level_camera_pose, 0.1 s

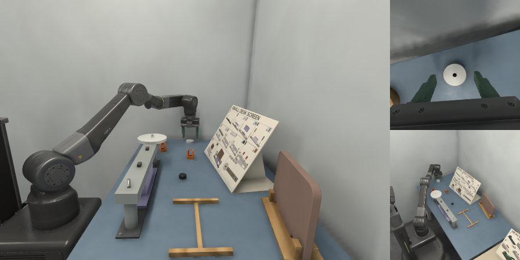R -20 364 1230, 2 99 17, 99 0 -12, 73. Base. Camera 405, 1 25 97, 100 -3 0
R495591558502599517599500488073 B500500500

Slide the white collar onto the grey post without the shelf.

R495594557502599517599500488073
